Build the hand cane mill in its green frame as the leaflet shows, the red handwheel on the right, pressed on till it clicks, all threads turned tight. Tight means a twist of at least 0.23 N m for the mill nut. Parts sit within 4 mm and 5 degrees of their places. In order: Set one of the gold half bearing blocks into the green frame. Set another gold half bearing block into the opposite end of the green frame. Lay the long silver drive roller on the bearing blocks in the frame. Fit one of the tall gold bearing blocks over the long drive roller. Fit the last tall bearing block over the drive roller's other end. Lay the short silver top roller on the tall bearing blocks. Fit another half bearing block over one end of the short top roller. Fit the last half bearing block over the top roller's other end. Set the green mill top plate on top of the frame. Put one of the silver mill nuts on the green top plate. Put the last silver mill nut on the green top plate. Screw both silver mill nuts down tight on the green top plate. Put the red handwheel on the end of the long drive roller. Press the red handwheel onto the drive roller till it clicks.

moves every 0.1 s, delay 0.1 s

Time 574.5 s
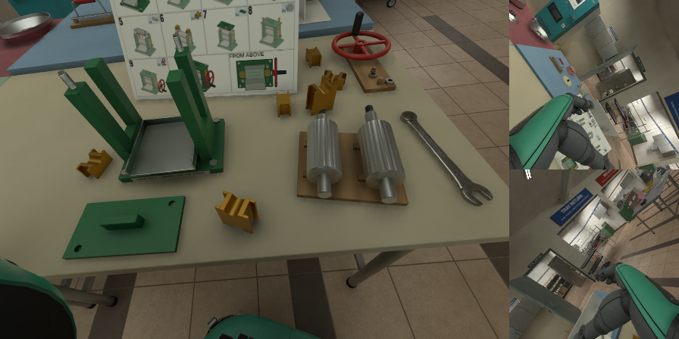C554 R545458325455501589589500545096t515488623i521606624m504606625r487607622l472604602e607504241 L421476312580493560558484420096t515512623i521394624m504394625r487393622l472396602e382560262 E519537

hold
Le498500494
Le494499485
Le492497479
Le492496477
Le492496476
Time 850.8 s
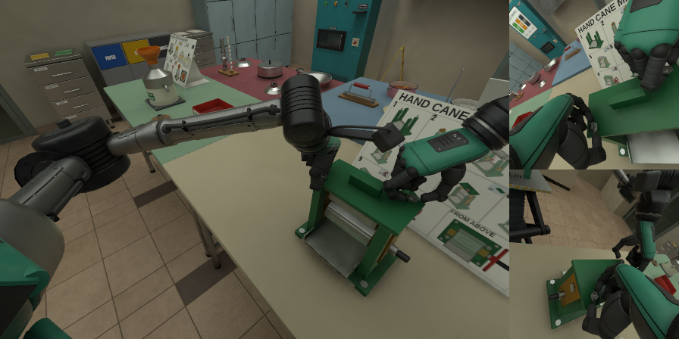C540 R566581319499600499400499502013t517527606i517567608m507544574r490540565l478540558e609548243 L530579336501600500456501410013t518473607i517433608m506457574r490460565l479462559e434547321 E526533

L499499500
R500499499500500499500l501500501
hold
Rl501499501
Rt500502500i500498500 Lt500498500i500503500
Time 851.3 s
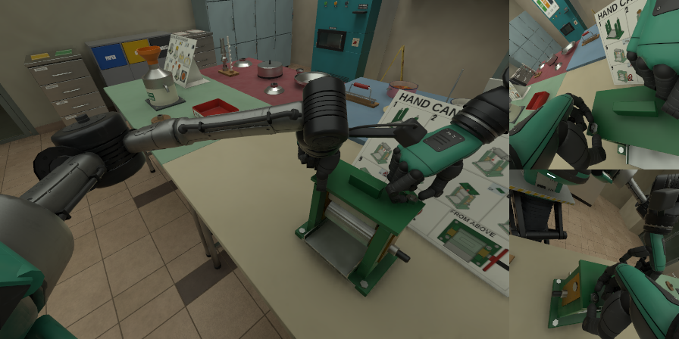C540 R566581319499600498401499486013t517527606i517567608m507544574r490540566l479540559e606547247 L530579336501600501471501404013t518473607i517433608m506457574r490460566l479461560e439547322 E526533

Rt500505500i501495500 Lt500495500i501505500
Li501505500
Ri501495500 Li501505500
R500500500i500495500 Li500505500
Rt500501500i500500499 Lt500499499i500500499
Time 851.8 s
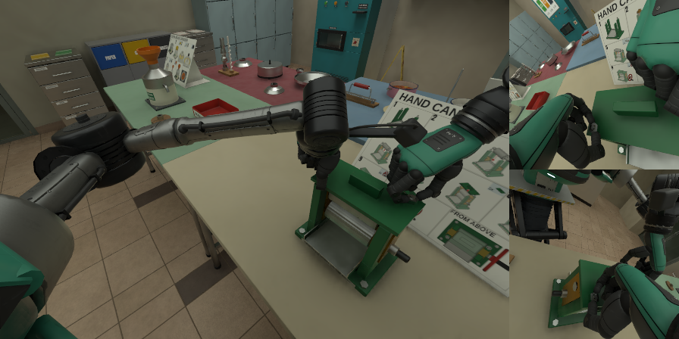C540 R566581319499600498401499486006t517532606i518561608m507544574r490540566l479539559e606547247 L530579336501600501471501404005t518468607i518439609m506457574r490460566l479461560e439547322 E526533

Rt500501498i500496497 Lt500499498i500505497
Rt501513493i503486491m500500498r500501498l500500498 Lt501487493i503515491m500500497r500499498l500499498
Rt503522487i505477485m500500497r500500497 Lt503478486i505523484r500500497l501500497
Rt504525484i506475482m500500497l501500497 Lt503475484i506526481m500500497l501500497
R500500500500502500500t504526483i506474481m500500497r500500497 L500500499500502500500t503474483i506527480m500500497r500500497l501499497
R501500500500512500500t504527482i506474481m500500497r500500497l501501497 L500500499500512500500m500500497r500500497l501500497
R501501500500526500500m500500497r500500497 L500501500500526500500t503474482i506527479m500500497
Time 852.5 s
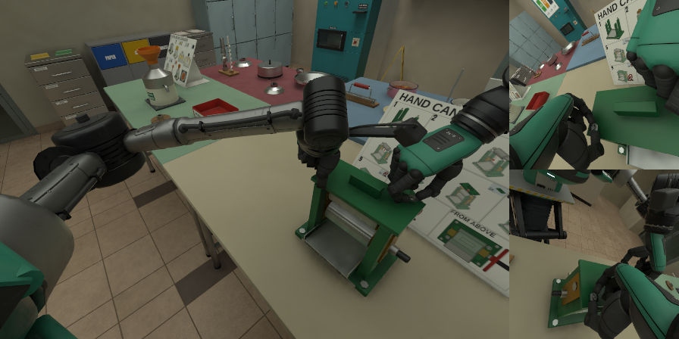C540 R566581319500600498401499487004t517533606i518561608m507544570r490540563l479539557e606547247 L530579336501600501470501404004t518467606i518439608m506457571r490460563l479461556e439547322 E526533

R502501499500540499500i506473480m500500497r500500497l500500498e521500468 L501501500500541500500m500500497r500500497l500500498
R502501499499549499500m500500497r500500497l500500498 L501501501500550500500
R502501499499553500500 L501501501500555500500m500500497r500499497l500499498
R502501499500554501500t504526481m500500497r500501498l500501498 L501501501500557500500
R502501499500554500500e513489471 L502501501500557500500m500500497r500499498l500499498
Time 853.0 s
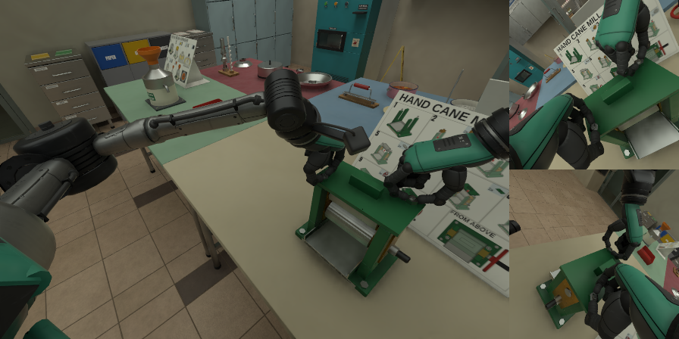C540 R567581319501600497414502551004t517534607i518561608m507544566r490540559l479540553e615547233 L531579336500600501417500444004t518466606i518439608m506457566r490460559l479460553e427547319 E526533

R502501498500554500500 L502501500500557499500
R502501498500554500500m500501499r499501499l500501499 L502501500500557499500
R502501498500554500500 L502501500500557499500m500498499r500499499l500499499
R502501498500554499500 L502501500500556500500e542501509
R501501498500552499500r500501499 L502501499500554500500
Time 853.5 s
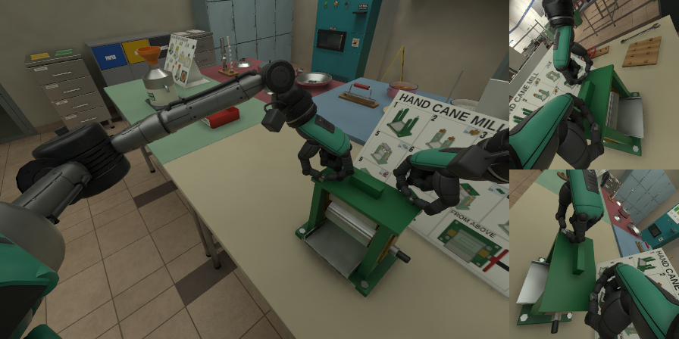C540 R567581318499600498489502599004t517534607i518561608m507545563r490541557l478541551e618543225 L531579336500600501407500537004t518466606i518439609m506456563r490459557l478459551e434550321 E526533

R502501499500536499500 L502501499500537500500t503475482i507528478r499498499
L501501499500517500500
hold
hold
R502501500499503500500t503523486i504477485 L501501499500503501500t502479486i506524483
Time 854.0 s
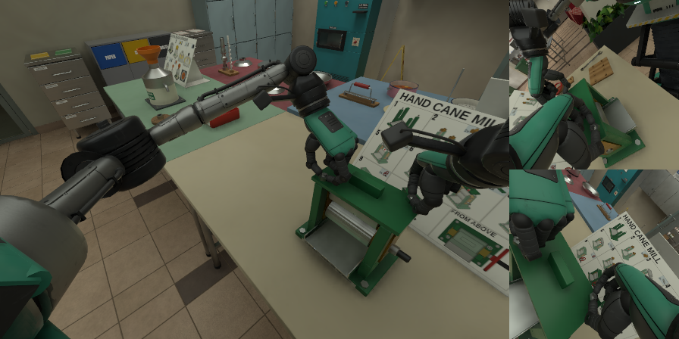C540 R567580318500600499538501592004t517534607i518561608m507545563r490542556l478541551e616542232 L532579336502600501439500579004t519466606i518439609m506455563r490457556l478458550e446549322 E526533

R502501499499504500500t501509495i501490495 Lt500491496i502510495
R502501500500493500500t500499500i500501500e502497495 L501501499500493501500t500501500i500499500
R502501500500478500500 L500501500500477500500t500501500
R501501500500461501500t500498500i500503500 L500501501500460500500t500502500i499497500e463501496
R501501501500449501500t500497500i500503500 L499500501500449500500t500503500i499497500
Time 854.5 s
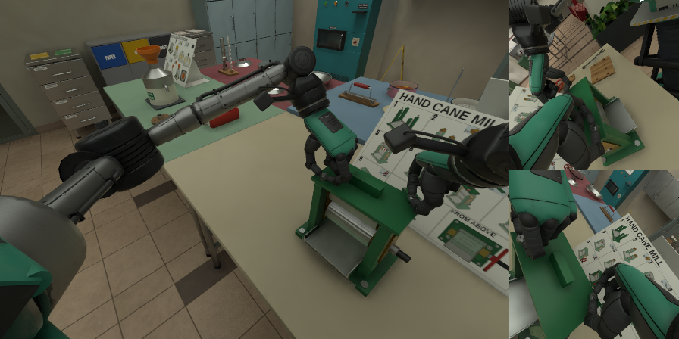C540 R567580318500600498529502596006t518532607i518561608m507545563r490542556l478541551e616541230 L532579336501600501431500573006t518467606i518438609m506455563r490457556l478458550e444550322 E526533

R500500501500443501500t499494501i499505500m500500501r500500501l500500501 L498500500500444500500t500505501i499495499m500500501r500501501l500500501
R499499501501442501500t499495500m500499505r500500503l500500503 L498500499500442499500t500506501m500501505r500502504l500501503
R499499502501442502500t499498499i499503499m500498507r500499503l500499503 L499500499500442499500t499503500m500502507r500501503l501503504
R499499503501442502500t500500499i500500499m500499508r500498507l501498505 L500499500500442499500m500502507r500502506l500501504
R499499502501442502500m500500506r500499505l500499503e486506531 L500499499500443500500i500501500m500500506r500501504l500501503e501491502
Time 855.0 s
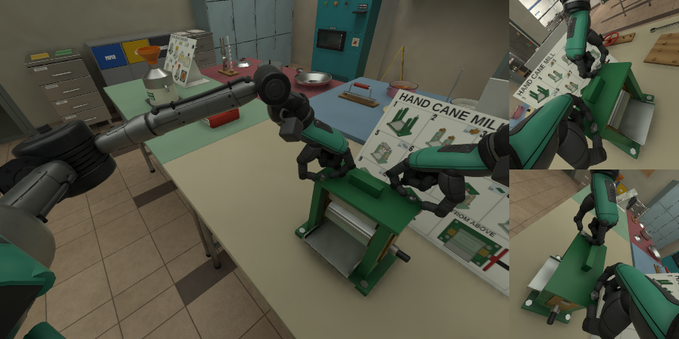C540 R567581318501600497442503582014t517527607i517567608m507544567r490542559l478541553e618544226 L531579336500600501401500489015t518474607i517433608m506456567r490458559l478460553e426548319 E526533

R498499501501443502500r500499504l500500503 L499499499500442500500t500499500i500501500m500500505r500500504l500500502
R498499501501443501500m499500502r500500502l500500502 L499498499501442500500r500499503l501500502
R497500500500446501500r500500502 L500499499501446500500r500500502
R497499500500464501500r500500502 L500499500501464501500r500500502l501500502
Rl500500501 L500499500501484501500
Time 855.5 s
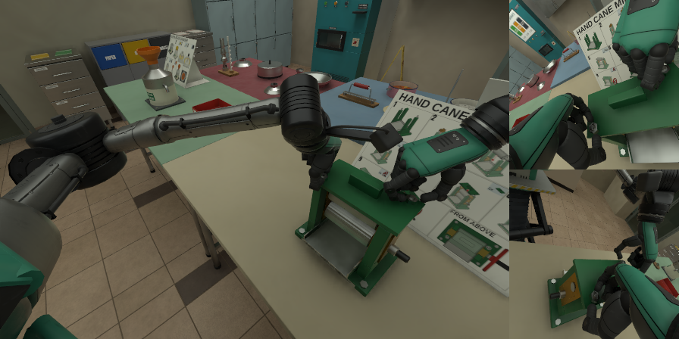C540 R566581319500600499400500498013t517527606i518567607m506543574r490540565l478540558e608547244 L530579336502600500453501412013t518473607i517433608m506457574r490459564l478460557e433546321 E526533

Lr500501501l500500502
Lr500501501
R500500500l501499501 Ll500500501
Rt500505500i500495500 Lt500495500i501505500
hold
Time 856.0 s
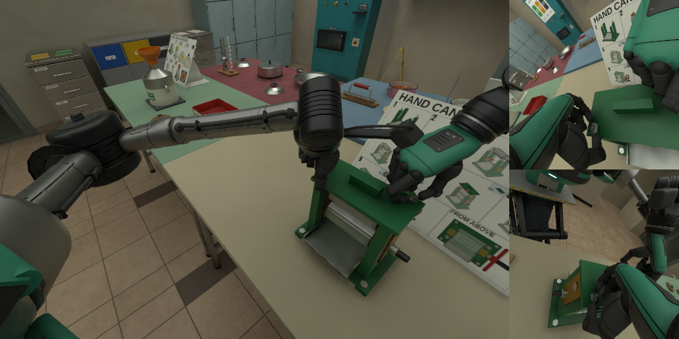C540 R566581319499600498401499485013t517527606i518567607m506543574r490540566l478540559e606547247 L530579336501600501466501406013t518472607i517433608m506457574r490460566l478461559e437546322 E526533

Li501505500
R500499500500499500500i500495500 Li500505500
Rt500501500i500499500 Lt500503500i500505500
Rt500502500 Lt500498498i500505498
Rt501502498i501495497 Lt501487492i503514491m500500497r500500498l501500498
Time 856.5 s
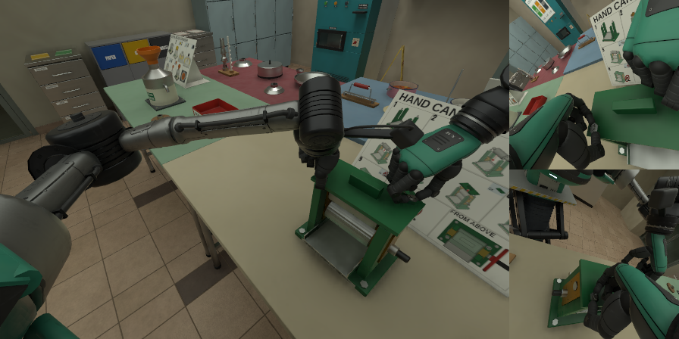C540 R566581319499600498401499484006t517532606i518562608m506543574r490540566l479539560e606547248 L530579336501600501466501406006t518469607i518439609m506457574r490460566l478461559e437546322 E526533

R500500499t502513492i503484491m500500498r500500498l500501498 Lt503476485i505522483r500500497
Rt503522486i505476484m501500497r500500497l500500497 Lt504475484i506524481m500500497l501500497
Rt503525483i506474481m501500497l501500497 Lt504473482i507527479m500500497r500500497
R500500499500508500500t503527483i506474481m500500497r500500497l501500497 L500500499500507500500i506527479m500500497r500500497l501500498
R501500499500521500500t504527482m500500497r500500497e513499483 L500500500500520500500t503473482m500500497l500500498e482497497
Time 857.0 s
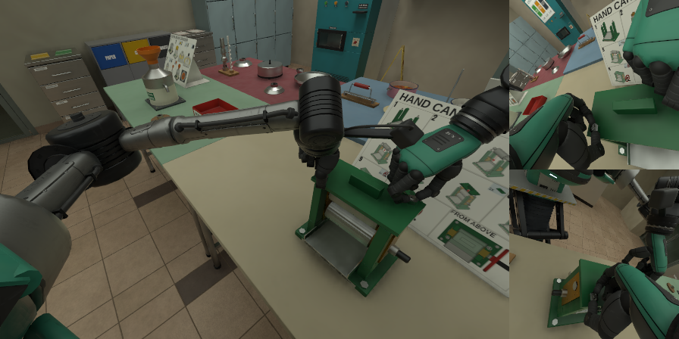C540 R566581319499600498401499485004t518533606i518561608m507543571r490540564l479539557e606547247 L530579336501600501466501406004t518467606i518440608m506457570r490460563l479461557e437546322 E526533

R502500499500535499500i506473480m500500497l500500498 L500501500500535500500m500500497r500500497l500500498
R502500499499545499500m500500497r500500497l500500498 L501501501500547500500
R502501499499552500500 L501501501500553500500m500500497r500499497l500499498
R502501498500554500500t504526481m500500497r500501497l500501498e519493462 L501501501500555500500
R502501498500555500500 L502501500500555500500
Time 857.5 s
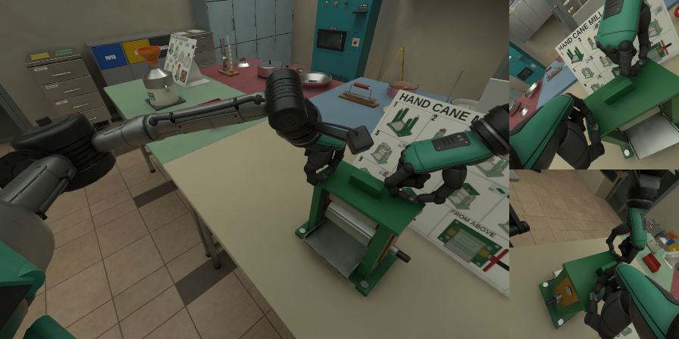C540 R567581319501600497410502543003t518534607i518561608m506543566r490540560l479539554e614547234 L531579336500600501419500442004t519466606i518439609m506456566r490460559l479460554e427546319 E526533

R502501498500555500500 L502501500500555499500m500499498r500499498l500499498
R501501498500555500500m500501498r499501498l500501499 L502501500500555499500
R501501498500554499500 L502501500500555499500
R501501498500554499500 L502501500500555500500m500499499r500499499l500499499
R501501498500555499500m500501499r500502499l500501499e492493522 L502501499500555500500e545499508
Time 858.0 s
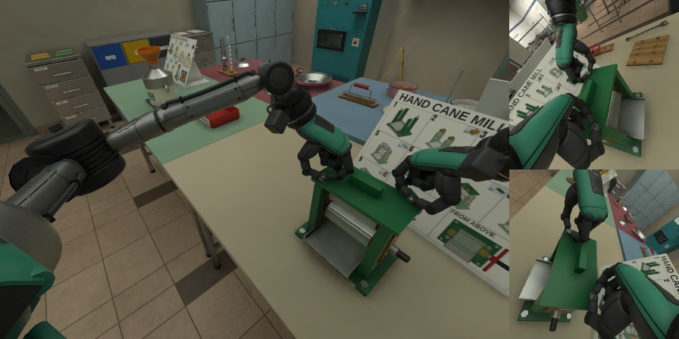C540 R567581318500600497481502598004t518534607i518561608m506544563r490541557l478541552e618542225 L531579336500600501405500531004t519466606i518439609m506456563r490459556l478459551e432549321 E526533

R501501499500544499500 L502501499500544500500
R501500500500524499500 L501501499500524500500
hold
hold
L501501500499500501500
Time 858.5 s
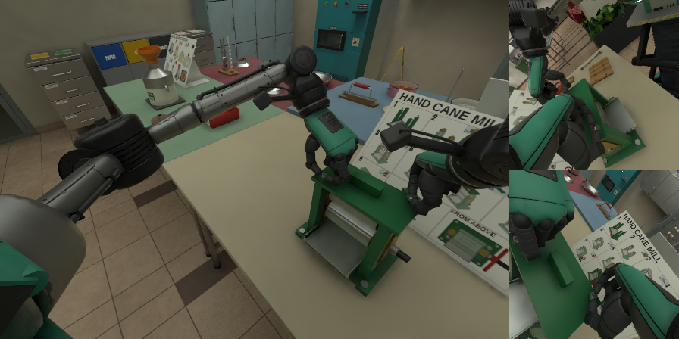C540 R567581318500600498539502592004t518534607i518561608m506545562r490543556l478542551e616540232 L532579336501600502438500579005t519467606i518439609m506455563r490458556l478458551e446548323 E526533

hold
hold
R501500500500503500500t502521486i504478485 L501501499500503500500t501479487i505523484r500499500
Rt500508496i501492496 Lt500492496i501509496
R501501500500492500500t500499500i500501500 L501501500500493500500t500501500i500499500r500501500
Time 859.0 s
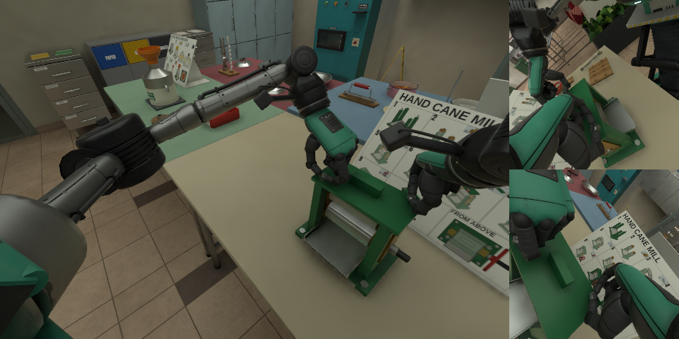C540 R567581318500600498540502592004t518534607i518561608m506545562r490543556l478542551e616540233 L532579336501600501439500580005t519467606i518440609m506455563r490458556l478458551e447548323 E526533

R501501501500477501500t500499500 L500501500500478500500t500501500r500501500
R501501501500461501500t500498500i500503500 L499501501500461501500t500502500i500497500
R500500501500450501500t500497500i500503500 L499500501500450501500t500503500i500497500e458497494
R500500501501445501500t499494500i499505499m500499502r500499501l500499501 L499500500500445500500t500506501i499494499m500501502r500500501l500501501
R500499502501444501500i499504499m500499506r500499502 L498499499500444499500t499506501m500501505r500501504l501503503
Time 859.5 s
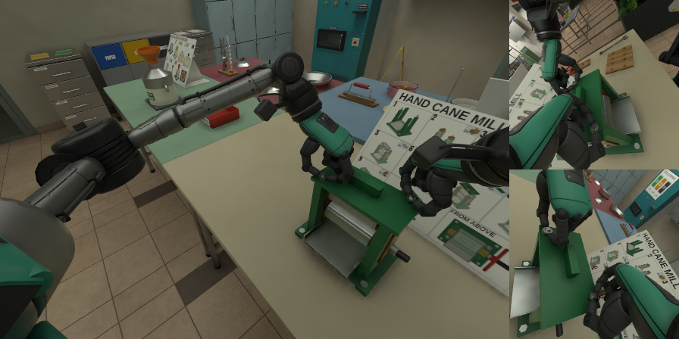C540 R567581318500600497497503600008t518531607i518564608m506545562r490543556l478542551e618541226 L531579336499600501411499546008t519469606i518437609m506455563r490458556l478458551e435549321 E526533

R500499502501444501500t499497500m500498507r500498506l501498505 L499501501500443499500t499503500i498494499m500501506r500501507l500501504
R500499503501443502500m500499507r500499504l501499503e492506520 L500500501500443499500t499500499i500499499m500500506l501502504
R499500502501443502500t500501500i500499500m500500506r500497504l501499506 L500499499500443499500i500501500m500500506l501501506
R498499501501442502500r500498503l500499504 L499499498500443500500m500500505r500500502l501501504
R497499501500442502500m500501503r500499503l500499504 L499499498501443500500r500500502l500500503e527495509
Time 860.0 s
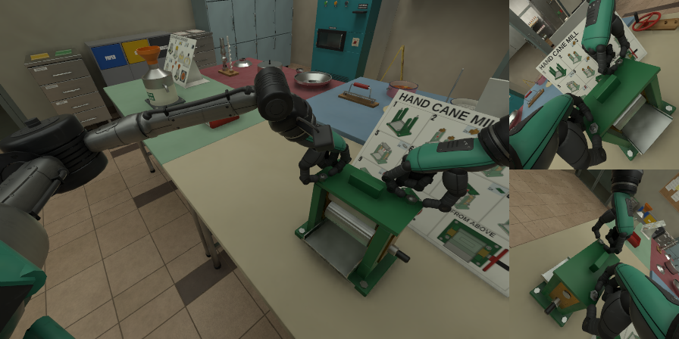C540 R567581319501600498416502555014t517527607i517567607m506543571r490540561l479540555e616545231 L530579336500600500412501453015t518474606i517432607m506456570r490459563l479461556e424545319 E526533

R497500501500445501500r500500502 L499499499501444500500m500500502
R498500501500463500500 L500498500501461500500r499500502l500500501
R498499500500483500500r500501501
Rr500501501 Lr500500501
Rr500501501 L499500499
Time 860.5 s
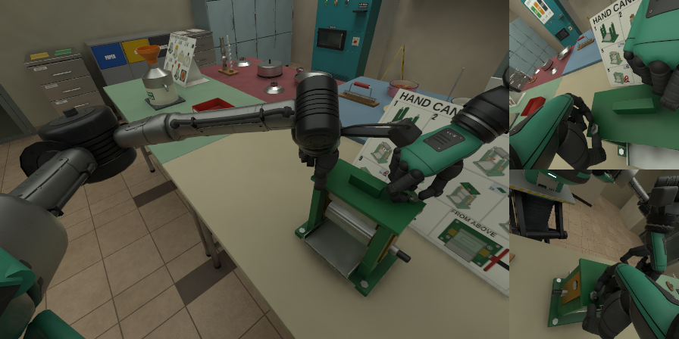C540 R566581319499600498401499485013t517528607i517566607m506544574r490539565l478539559e606546247 L530578335502600501465502406014t517473606i517433608m506456574r490460565l479461559e436544322 E526533

L499500500500500501500
Rt500505500i500495501r500500501 Lt500495500i501505500
hold
Ri501495500 Li501505500
Ri501494499 Li500505500
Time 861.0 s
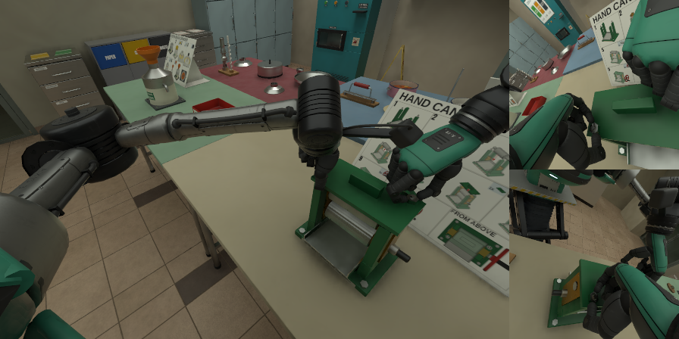C540 R566581319499600498401499484008t517531607i518563608m506544574r490540566l478539559e606546247 L530579336501600501465501406009t517470606i518437608m506456574r490459566l479461559e436544322 E526533

Ri500499499 Lt500499500i500505500
Rt501506496i502491495m500500499r500500499l501500499 Lt500498500i500500499
Rt502517489i504482488m500500497r500500497l501500497 Lt500501500i500501499
Rt504525482i506475481 Lt501492495i502510494m500500499r500500499l500500499
Rt503525483m500500497r500500497 Lt502482489i504520488m500500497r500500497l501500497
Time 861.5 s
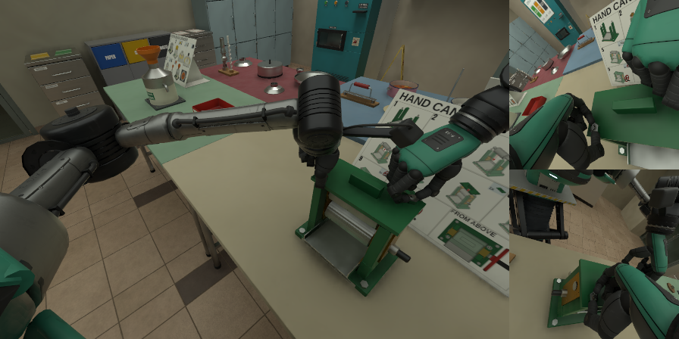C540 R566581319500600498401499484005t518533606i518560608m506544572r490540564l479539558e606546247 L530578336501600501465501406006t517468606i518439608m506456574r490459566l479461559e437544322 E526533

Rt503527482i506474481m500500497r500500497l501500497 Lt503474483i506526481
R501499499500506500500t503527482m500500497e504497495 L500500499500506500500m500500497r500500497
R501500499500519500500i506473480m500500497r500500497 L500500499500519500500t503473482i506527480m500500497r500500497l501500497
R502500499500533499500m500500497r500500497l500500498 L501501500500533500500i506527479m500500497
R502500499500545499500 L501501500500545500500m500500497r500500497
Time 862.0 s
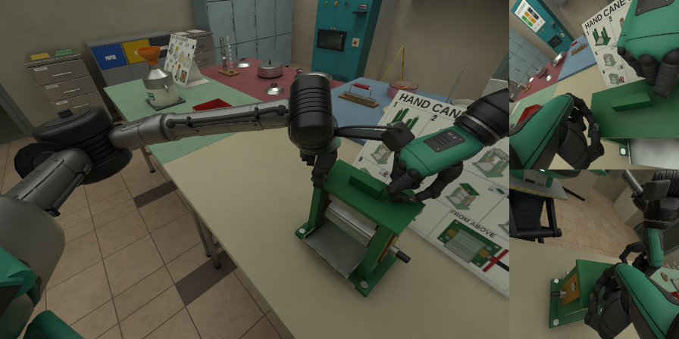C540 R566581319500600498400500501004t517534607i518561608m507544568r491540560l480539554e608546245 L530579336501600501451501413004t518467606i518439608m506456570r490460561l479461555e434544322 E526533

R502500499500552500500t504526481m500500497r500501498l500501498e523496460 L501501500500552500500m500500497r500500497l500500498
R502500499500555500500 L501501500500555500500
R502500498500555500500 L501501500500555500500m500500497r499499498l500499498
R502500498500555500500m500501498r499501499l500501499 L501501500500555500500e505505501
R502500498500554500500 L502501500500555499500
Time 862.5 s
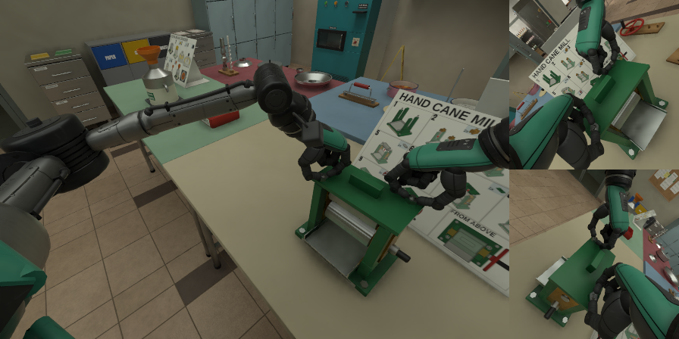C540 R567581319500600498437502578004t518534607i518561608m507544564r491540558l479540552e617543228 L531578336500600501401500483004t518466606i518439609m506456565r490459558l479460552e425546319 E526533

R501500497500554500500 L502501500500555499500t503474481m500499498r500499499l500499499
R501500497500555500500r500501499l500501499 L502501499500555500500
R501500498500555499500 L501501499500555500500e545501508
R501500498500546499500 L501501499500546500500r500499499l500499499
R501500499500526499500r500502499 L501501499499527500500
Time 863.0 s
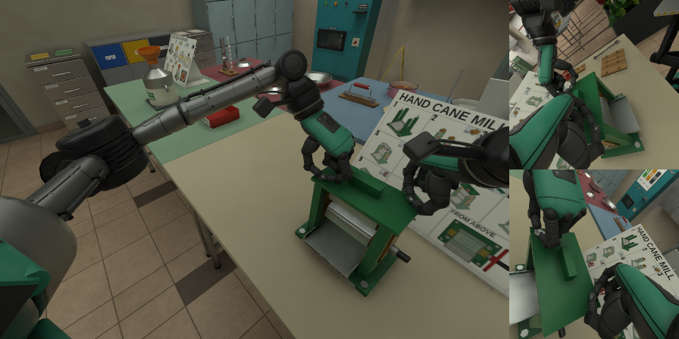C540 R567581318499600498525502597004t518534607i519561608m507545563r490542556l478542551e617540228 L531579336501600501428500569004t519466606i518439609m506455563r490458557l479459551e440548322 E526533

hold
hold
hold
R501500500500503500500t502516491i503483490 L500501499501503500500t501484491i503517490
Rt500502499i500498499 Lt500498499i500502499
R501500500500493500500t500499500i500501500e503497494 L500501499500493501500t500501500i500499500
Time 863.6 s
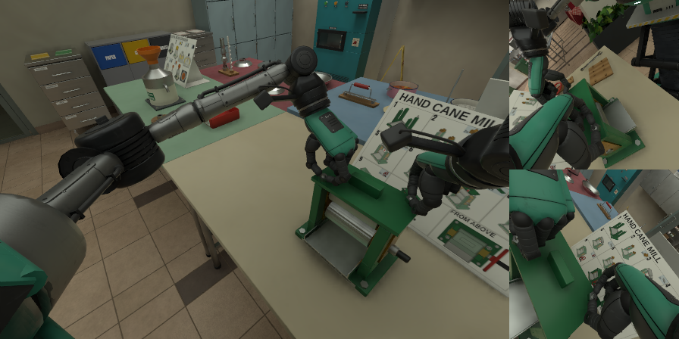C540 R567581318500600498540502592004t518534607i518561608m507545563r490543556l478542550e616540232 L532579336501600501440500580004t519466606i518439609m506455563r490458556l478458551e446548323 E526533

R501500500500478500500t500498500i500502500 L500501500499478501500t500502500i499498500
R500500500500461500500t500498500i500503500 L499501500500461500500t500503500i499497500
R500500501500449501500t500497500i500503500 L499501500500449500500t500503500i499497500e455497493
R499500501501444502500t499494501i499505500m500499504r500499502l500500502 L498499500500444499500t500506501i499494499m500501504r500502502l500501501
R499499502501444502500t499496499i499504499m500498507r500498506l500499503 L498499500500444499500t500506501i500496500m500502507r500502506l500502505
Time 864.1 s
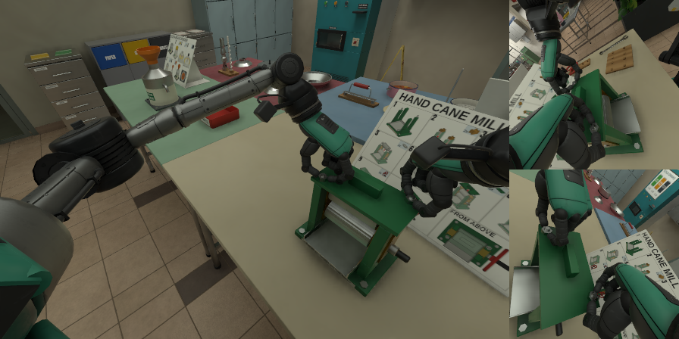C540 R567581318501600497497503600009t519531607i518564608m507545563r490543556l478542550e618540226 L531579336500600501411499546009t518470606i518437609m506455563r490458556l478458551e435548321 E526533

R499500502501445502500i499503499m500498508r500498504l501498506 L500501502500444499500t499503500i499495500m500502508l500502504
R500500504501445502500i500500499m500500506r500497504l500499503 L501500500500444500500t499500500i500499500m500500506l501501506
R499500502501444502500i500499500m500501505r500498504 L500499499500444500500t499498499i500501499m500500504r500500502
R497499501501443502500l500500502e483506537 L499498498500443500500i500501500m500499503r500500502l501500504e513493505
R497499501501442502500l500500503 L499499498501442500500r500500502l500500502
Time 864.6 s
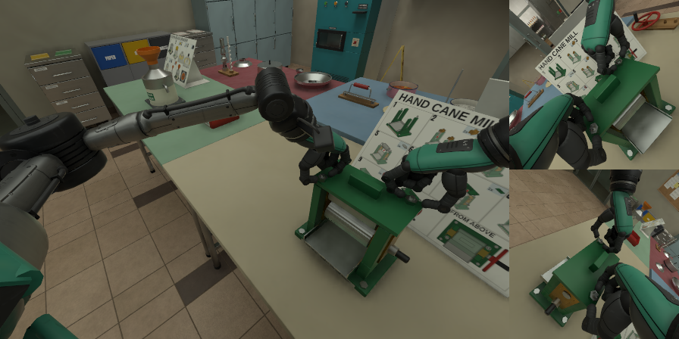C540 R567582319501600497417502556014t518527606i517567608m507543572r490539562l478540555e616545231 L530579336500600501411500454014t517474607i517432608m506457572r490460562l479461557e425544319 E526533

R497500501500444501500r500500502l500500502 L499499499501443500500r500500502
R497500500500460501500l500500502 L500499500501459500500r500500502l500500501
R498499500500481500500r500501502l501499502 L500499500501480500500r500500502
hold
R500499499
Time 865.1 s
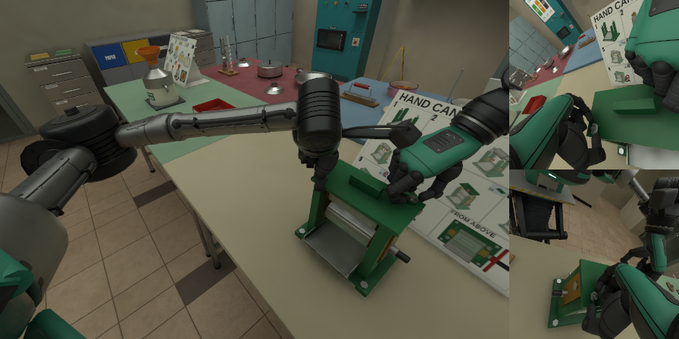C540 R566581319499600498401499484014t518527606i517567608m507544574r490539565l478540559e606545247 L530579336502600501467501405013t517473606i517433608m506456574r490460565l479461560e437544322 E526533

hold
hold
Rt499501500i500498500 Lt500499500i500502500
Rt500505500i501495500 Lt500495500i500505500
hold
